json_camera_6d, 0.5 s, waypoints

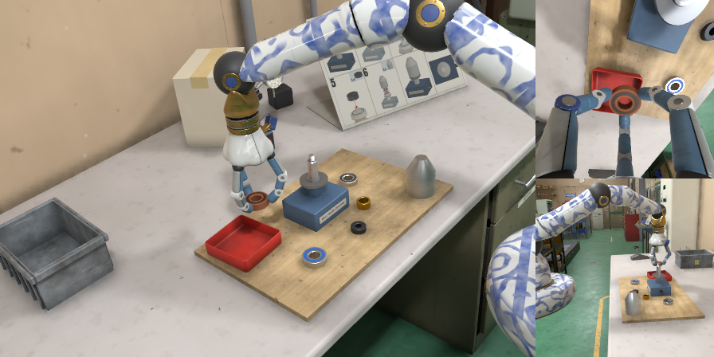R -23 36 1114, 12 84 52, 51 40 -76, 41, tips 0 -29 146, 25 15 146, -24 14 146. Base. Camera 736, -12 -84 -53
{"arm": {"position": [-0.023, 0.036, 1.114], "rotation": [0.851, -0.362, 0.380, 0.510, 0.398, -0.762], "gripper": 0.041, "thumb": [0.000, -0.029, 0.146], "index": [0.025, 0.015, 0.146], "middle": [-0.024, 0.014, 0.146]}, "base": [0.000, 0.000, 0.000]}

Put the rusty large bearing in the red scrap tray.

{"arm": {"position": [-0.043, 0.088, 1.125], "rotation": [0.813, -0.386, 0.436, 0.571, 0.381, -0.728], "gripper": 0.026, "thumb": [0.000, -0.018, 0.143], "index": [0.011, 0.007, 0.140], "middle": [-0.011, 0.006, 0.141]}, "base": [0.000, 0.000, 0.000]}
